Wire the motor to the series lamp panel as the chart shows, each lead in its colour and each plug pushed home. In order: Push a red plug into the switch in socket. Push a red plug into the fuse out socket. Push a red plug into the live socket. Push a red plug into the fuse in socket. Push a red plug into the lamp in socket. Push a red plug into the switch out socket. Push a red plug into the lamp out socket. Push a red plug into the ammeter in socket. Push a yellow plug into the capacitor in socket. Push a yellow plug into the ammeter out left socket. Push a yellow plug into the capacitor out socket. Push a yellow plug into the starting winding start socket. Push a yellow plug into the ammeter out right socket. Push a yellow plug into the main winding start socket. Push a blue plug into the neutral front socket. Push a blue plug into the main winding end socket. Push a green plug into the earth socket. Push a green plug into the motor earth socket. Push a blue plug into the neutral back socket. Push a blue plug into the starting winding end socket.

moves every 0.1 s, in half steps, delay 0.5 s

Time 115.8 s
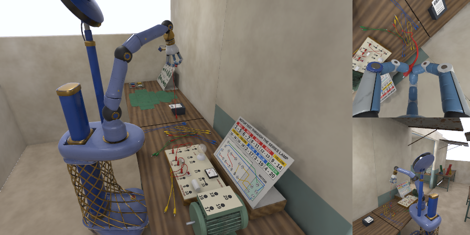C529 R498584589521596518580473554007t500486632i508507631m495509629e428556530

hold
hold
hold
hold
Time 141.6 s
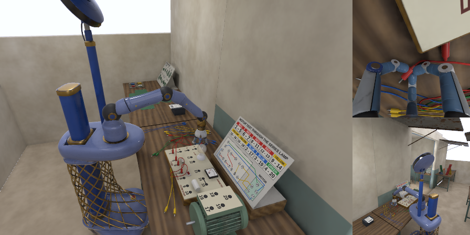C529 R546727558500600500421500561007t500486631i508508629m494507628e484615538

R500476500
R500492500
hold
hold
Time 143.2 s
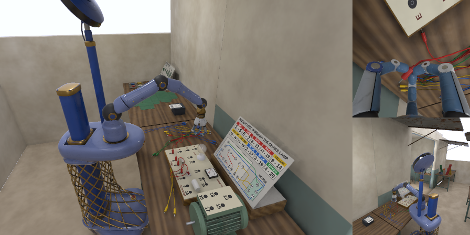C529 R543699560500600501433500575007t500486631i508508629m494507628e475594537

R463388511499548503500
R461390512498546501500
R460392510498546501500
R460396510499544503500
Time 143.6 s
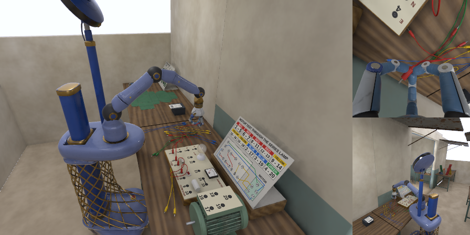C529 R538682562501600500454500589007t500486631i508508629m494507628e468584539

R462406509501540502500
R465416507501536502500
R468426508499532503500
R474438507498526501500
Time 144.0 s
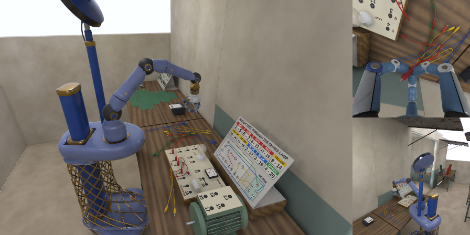C529 R529655564501600500491500600007t500486631i507507629m494506628e453570538

R478450505498522501500
R481460503500518500500
R488472502501512502500t500511493i491491491m509492492
R494484501499506503500t500509494i492491493m507493493
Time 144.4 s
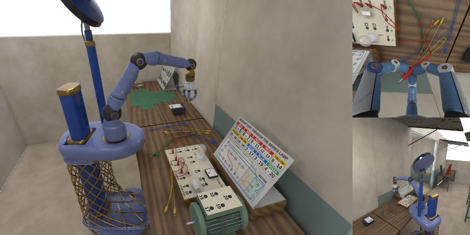C529 R521635566501600501520499598007t500486631i507507629m494506628e445565536

R498492501
Rt500510494
R499500498500500500500
hold
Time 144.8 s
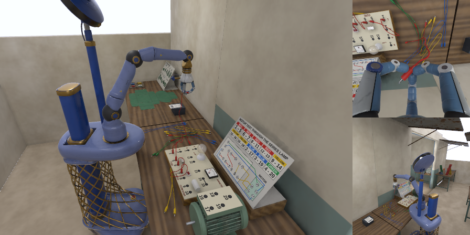C529 R516625567501600500535499594007t500486631i507507629m494506628e441562535

R499500498500502500500
R495510496500506500500
R493526490500512500500
R485550481500522500500e480490497
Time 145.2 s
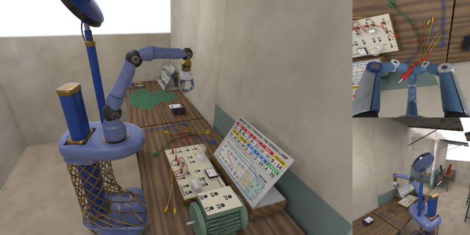C529 R516624567500600500537500593007t500485631i508507629m494506628e441563535

R478572471500532500500t500511492i491491491m508492492e475488495
R473590462502540499500
R474600455504546498500t500513491i489490489m510491490
R483600448512546496500t500514490i487489487m512490488
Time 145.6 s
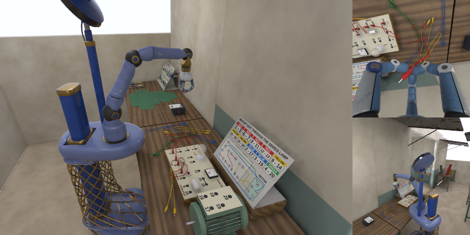C529 R515626566500600500540500592007t500485631i508507629m494506628e440562535

R498598440523544492500t500515489i486488486m513489487
R512592430538540491500
R527586422549538490500t500515490
R538584414557536488500
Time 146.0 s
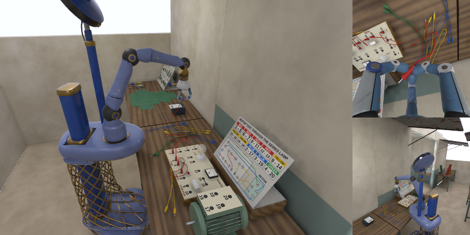C529 R511643560500600501562499579007t500485631i508507629m494506628e436560533

R542584414560534489500e583536426
R544584413562532492500e602558411
R546584416562530492500i487489487m512490488e611582398
R542588426558526494500
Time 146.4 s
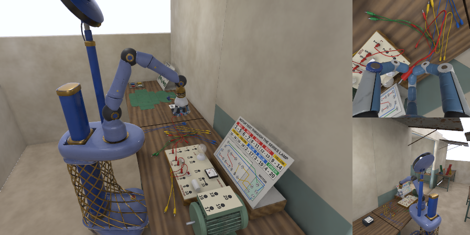C529 R511664547507598521583483553006t500486631i507507629m494506628e440559525

R533592439549520494500
R523584458534514496500
R515572474521508498500
R510548488512504498500
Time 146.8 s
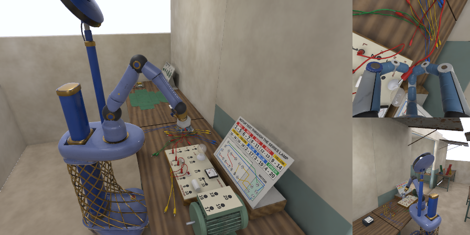C529 R520682530521580555591463519006t500486631i507507629m494506628e461571508

R504526495
R502510499t500513491i489489489m511491489
Rt500510494i493491493m507493493
hold
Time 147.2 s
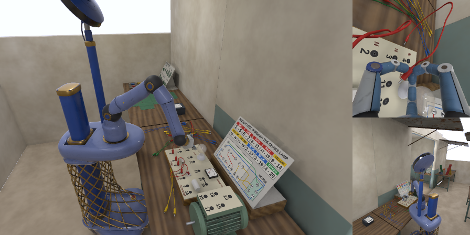C529 R526698520530562573591460496006t500486631i507507629m494506628e474588493

hold
hold
hold
hold
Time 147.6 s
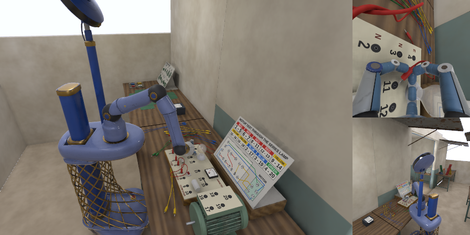C529 R527705518532557575591460493006t500485631i507507629m494506628e477596489

hold
hold
hold
hold
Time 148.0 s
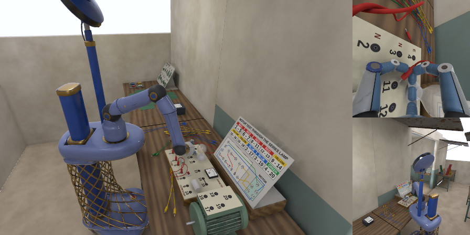C529 R528705518532558575591459493007t500485631i507507629m494506628e477596489

R496510488
R494520480500498500500
R500518487
R505512497
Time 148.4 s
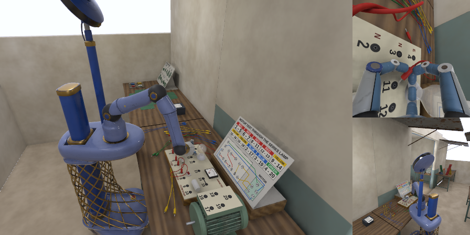C529 R528705518532557575591459493007t500485631i507507629m494506628e477596489

R508508502499500498500
R506508503
R503508501
R502506499
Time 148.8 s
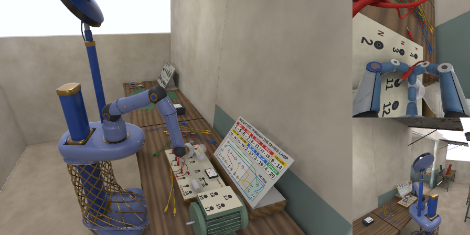C529 R527708516531557576591459493007t500485631i507507629m494506628e478599487

hold
hold
hold
R498498496500504500500
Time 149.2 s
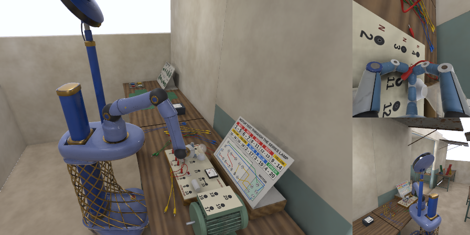C529 R528710516531557576591459494007t500485631i507507629m494506628e479601487

R494496492500506500500
R490492490502506504500
R491492487502506508500
R493492483501504515500
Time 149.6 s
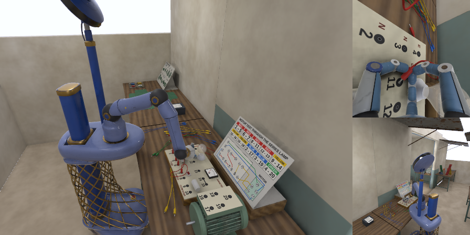C529 R529710516531557576591459494007t500485631i507507629m494506628e479601487

R493492483499502523500
R498494488488500529500
R501496493477498533500t500512492i492490492m508492492e505478561
R504496495466500534500t500513491i490489490m509491491
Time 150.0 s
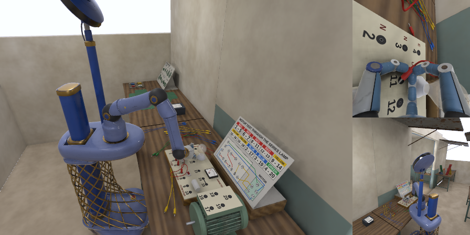C529 R527709514533558574592461489007t500485631i507507629m494506628e478599486

R505496497461502532500t500515490i489488488m511490489
R504496498457504530500t500515489i488488487m512489488
R504498500455504526500
R505498502452506521500
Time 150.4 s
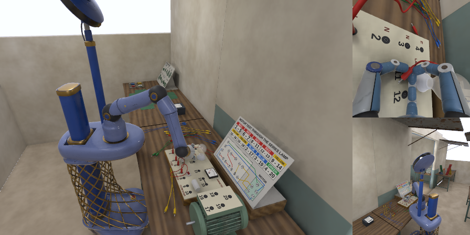C529 R526708511521569569597479491007t500485631i507507629m494506628e478596493

R505498502449508516500
R504498500448510509500
R504500498451512506500e485508603
R504500495462512502500
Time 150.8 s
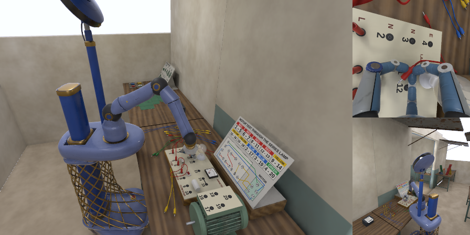C529 R526708510507587549600496492006t500485631i507507629m494506628e478592505

R503502494475510500500
R500504496487506500500t500514491i489489490m510490490
Rt500512492i491490491m508491492
R500500500497500499500t500510493i494491493m506493494
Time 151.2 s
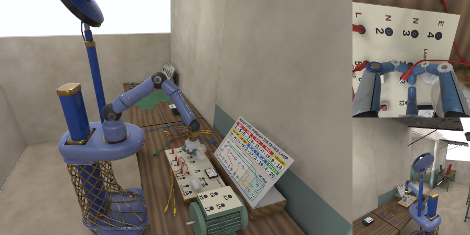C529 R527708508500599512599502483006t500485631i507507629m494506628e476591530

hold
hold
R500494500502498499500
R499488503505498497500
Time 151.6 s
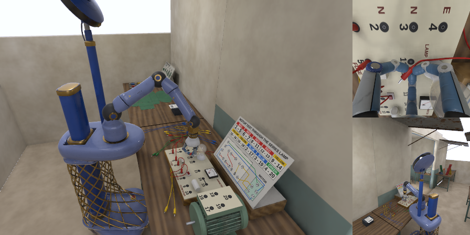C529 R528709507500600500598500478006t500485631i507507629m494506628e475593537

R498486505519494492500
R497488511534488487500
R499490514543482479500t500512492i492490492m507492492e497466406
R498492517548482475500t500514491i490489490m509491491e498476399
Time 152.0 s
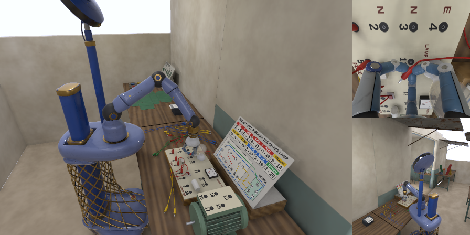C529 R528709507500600500598500479007t500485631i508507629m494506628e474592537

R498492517549482474500t500515489i488488488m511490488
R498494517548482472500t500516489i487488487m512489488
R499494519548482467500
R499494519548484467500
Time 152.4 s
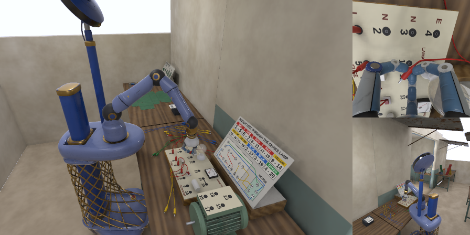C529 R527706509507598516599496484007t500485631i508507629m494506628e474588529

R500498516544486468500
R500502513539490470500
R500504509525494480500
R500508504515498490500
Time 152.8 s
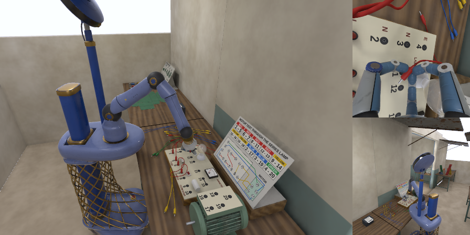C529 R527705515522581554597477495006t500485631i507507629m494506628e474586503

Rt500514490i490489490m510490490
Rt500511493i494491494m506493494
R500500500
hold
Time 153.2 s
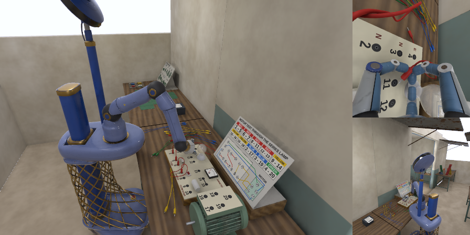C529 R528704518531560574592460494006t500485631i507507629m494506628e476594489

Rm506492494
hold
hold
R499506494
R499512489
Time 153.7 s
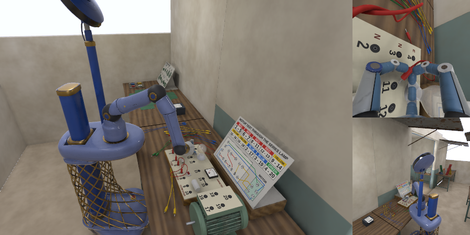C529 R528705519532557576591459493007t500485631i508507629m494506628e477596488

R500514487
R500514487
R502512492
R506508499
R507508505
R507510505
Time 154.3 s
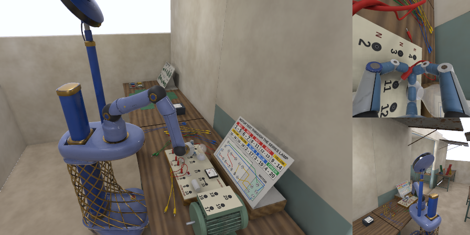C529 R528707517532557576591459493007t500485631i508507629m494506628e477598486

R505508502
R502504499e506506506
hold
Rt500512492i493491493m507492493
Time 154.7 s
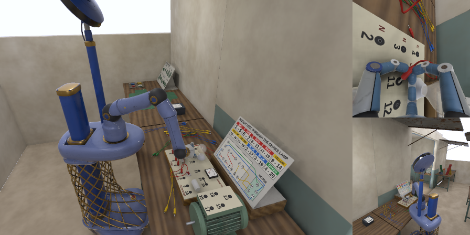C529 R528709516532557576591459493007t500485631i508507629m494506628e478600486

Rt500511492i494491493m506492493
Rt500512492i493491493m507492493
R499500498t500514490i490489490m510490490
R497498495499502498500t500516488i488488487m512489488
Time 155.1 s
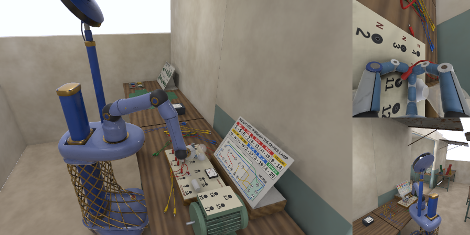C529 R529711516532557576591459493007t500485631i508507629m494506628e479601487

R495496491500504500500
R492494489501506502500t500514490i490489490m510490490
R489492488501508506500t500511493i494491494m505492494
R490492485503504514500
R493492483502500521500
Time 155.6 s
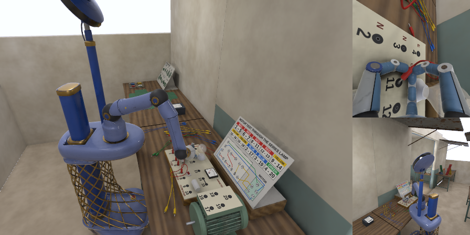C529 R529710516532557575591459492006t500485631i508507629m494506628e479601487

R498492488492500527500t500512492i493491493m507492493
R500494491478500532500t500514490i491490491m509491491
R502494495469498535500t500512492i493491493m507492493
R503496496462500534500t500513490i491490491m509491491
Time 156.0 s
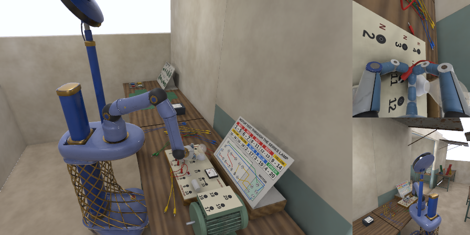C529 R527709513532558574592464488007t500485631i507507629m493506628e478599486

R504498498455502531500t500515489i489489489m511490489
R504498500453506527500t500516488i488488488m511489488
R505498502450508522500
R505498502449508516500i489488488
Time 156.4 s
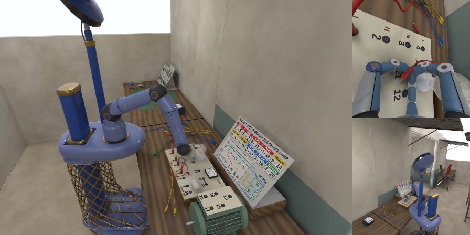C529 R526708511518573566598484491007t500485631i507507629m493506628e478595495

R504498500448510509500t500515489e486500610
R504500498451512506500
R504500498461512503500
R504500495473510501500
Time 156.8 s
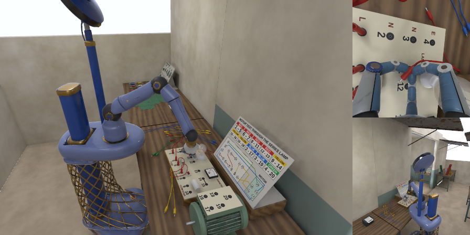C529 R527708509504590543600500490006t500485631i507507629m494506628e478591508

R502502495486506499500t500514490i491489490m509490490
Rt500512491i493490492m507491492
R500502500498500501500t500511492i495491494m505493494
hold
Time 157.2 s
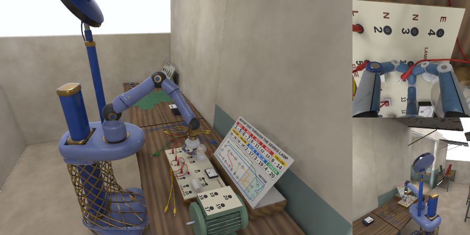C529 R527709508500600507598501481006t500485631i507506629m494506628e475591533

R500500500
hold
hold
Ri494491493m506492493
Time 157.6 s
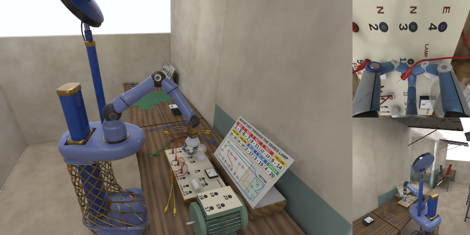C529 R528709507500600500598500478006t500485631i507506629m493506628e475593537

hold
hold
hold
hold
hold
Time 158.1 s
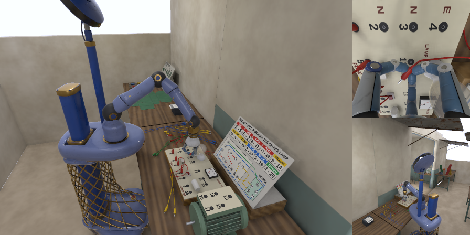C529 R528709507500600500598500478007t500485631i507506629m493506628e475593537

hold
hold
R500492500502498499500
R499486503505498497500
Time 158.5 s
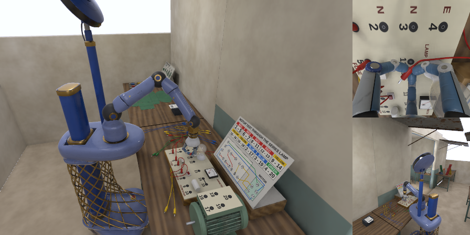C529 R528709507500600500598500478007t500485631i507506629m493506628e475593537

R499486507519494492500
R498490513533488485500
R498490513543484479500t500513491i493490492m508491492
R497492515548480475500t500515489i490489490m510490490e499478392
R498494517550480471500t500516488i489488488m512489488e502492393
R500494518550482471500t500517487i488488487
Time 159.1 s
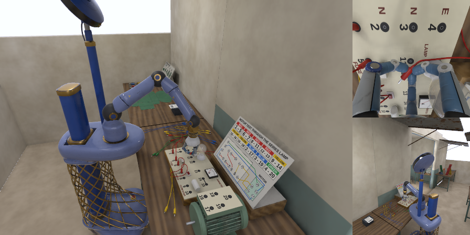C529 R528707508502600504598499480007t500485631i507506629m493506628e474590533

R500494518549484469500t500517488m512489488
R499496519550486466500i488488488
R498500517546488467500
R500502513540490469500
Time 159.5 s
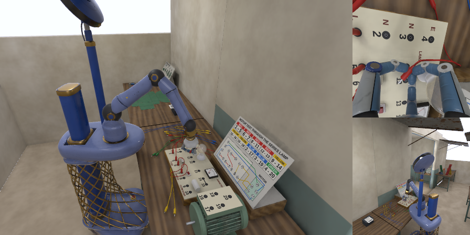C529 R528706512514593534599488490006t500485631i507506628m494506628e473585512

R500506509527492479500
R499508503513496491500
R498508501505500497500t500515490i491489491m510490491
R498504501504500498500t500511493i495491495m506492495
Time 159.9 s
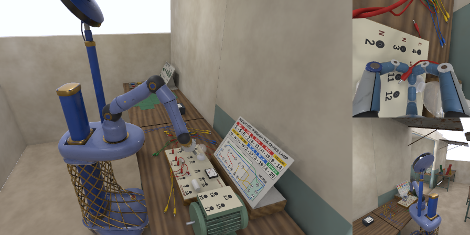C529 R528704516526574562596471494006t500485631i507506628m494506628e475588497

hold
hold
Rm505492494
hold
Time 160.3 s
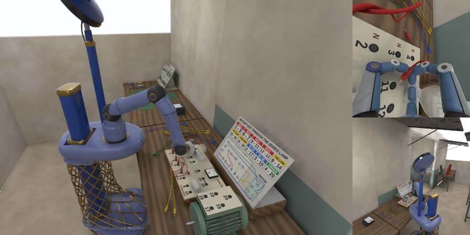C529 R528705519532556577591459493006t500485631i507506628m494506628e477597486

hold
hold
hold
hold
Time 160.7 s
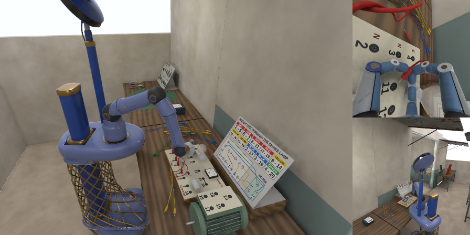C529 R528705519532555577590458492007t500485631i508506629m494506628e477597486

hold
hold
hold
hold
hold
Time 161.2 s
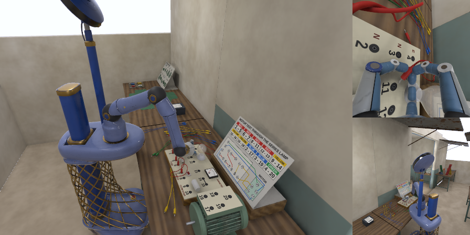C529 R528705519532555577590458492007t500485631i508506629m494506628e477597486

hold
R499504494498500501500
R497510486496500502500
R496512484
R496510484496500500500
R500508491
R505508497
R508510502
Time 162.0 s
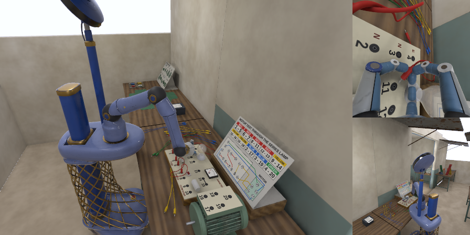C529 R528706518532556577591458493007t500485631i508506629m494506628e477598485

R508508502
R505506502
R502504499
hold
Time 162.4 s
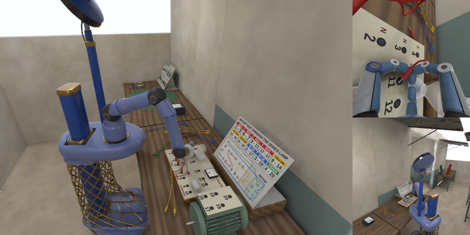C529 R527708516531557576591459494007t500485631i508506629m494506628e478599485

hold
R500500500
hold
hold
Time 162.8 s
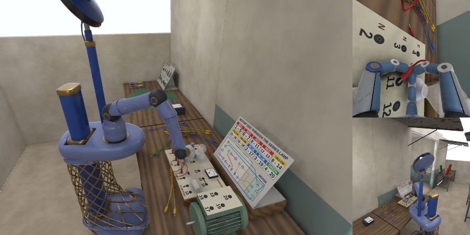C529 R529710516531557576591459494007t500485631i508506629m494506628e478601485

hold
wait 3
R502502499
R503504501
hold
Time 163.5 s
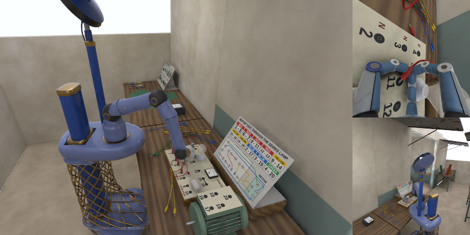C529 R529710516531557576591459494007t500485631i508506629m494506628e478601485

Rt500513491i493491493m507491493
Rt500515489i491490491m509490491
Rt500516488i490489489m510489489
hold
R500500500t500515489
